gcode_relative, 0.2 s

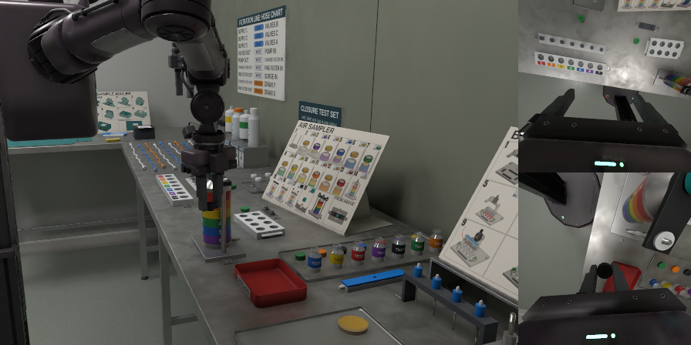R 333 -248 163, 0 0 -100, 96 28 0, 27. L 435 270 366, 0 0 -100, 0 -100 0, 110. Base. Camera 22 -1150 454, 42 88 -23, 90 -43 1

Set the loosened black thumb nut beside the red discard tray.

T1 G91 G1 X-6.2 Y-7.9 Z-32.5 A-0.2 B-0.3 C-5.2 S16.7
